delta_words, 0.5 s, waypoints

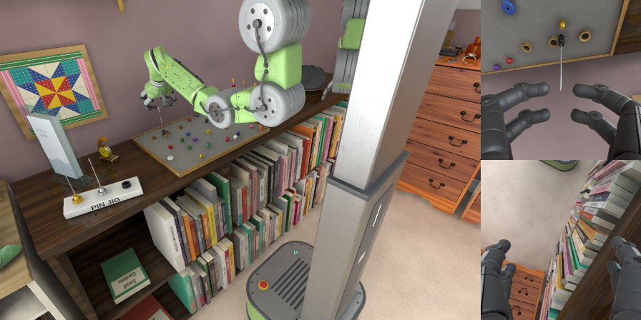R 470 463 1226, 0 100 0, -93 0 37, 126, tips 18 -74 147, 18 74 147, -18 74 147, -18 -74 147. L -347 389 1016, -30 79 54, -87 0 -49, 26, tips 18 21 130, 18 -21 131, -18 -21 130, -18 21 131. Base. Camera 549, -2 55 83, 100 3 0

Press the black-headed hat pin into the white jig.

R left 1 away 1 L left 16 down 84 away 31 tipaway 0 open 1t500500500i500500500m500501500r500498500 B500500500
